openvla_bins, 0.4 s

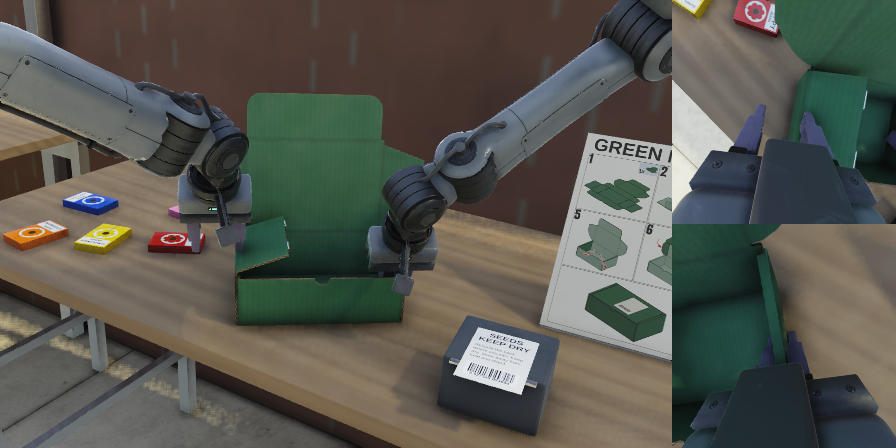R 86 95 1071, -8 62 78, 99 -1 12, 14. L -173 23 1006, -11 59 80, 99 -1 14, 51. Base. Camera 525, 5 -92 -39

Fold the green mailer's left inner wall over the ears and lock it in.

128 128 128 128 128 128 25 128 128 128 128 128 128 231 128 128 128
